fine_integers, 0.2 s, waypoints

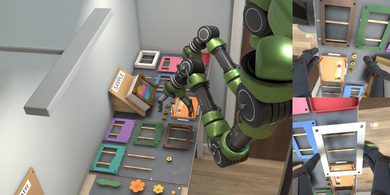R 369 -457 86, 0 0 -100, -100 -1 0, 104, tips 0 -61 146, 12 61 147, -12 61 147. L 399 -190 89, 0 -1 -100, 100 2 0, 113, tips 0 66 146, 12 -64 147, -12 -64 147. Base. Camera 158 946 1128, 24 -74 -63, -97 -24 -8
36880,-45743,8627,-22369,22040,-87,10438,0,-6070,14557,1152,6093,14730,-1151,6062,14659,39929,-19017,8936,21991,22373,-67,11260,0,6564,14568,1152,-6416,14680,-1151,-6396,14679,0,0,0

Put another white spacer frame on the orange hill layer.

37261,-41164,9843,-22373,22020,-14,8928,0,-5548,14656,1151,5677,14800,-1152,5509,14747,44195,-14475,8267,22017,22399,-12,11262,0,6481,14576,1151,-6426,14681,-1152,-6344,14677,-2,6,1
